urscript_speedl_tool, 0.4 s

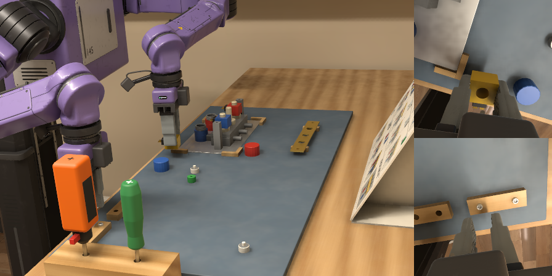R -239 491 1068, 0 100 0, -32 0 -95, 22. L -113 496 1410, 1 100 0, -16 0 -99, 31. Base. Camera 558, -2 34 94, 100 7 0

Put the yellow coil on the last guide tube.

speedl(in_tool([0.000, 0.000, 0.000, 0.00, 0.00, 0.00]), a=5) # right
rq_move(196) # right
speedl(in_tool([0.114, -0.143, -0.120, 0.01, -0.01, 0.18]), a=5) # left
rq_move(255) # left
set_base([0.000, 0.000, 0.000])
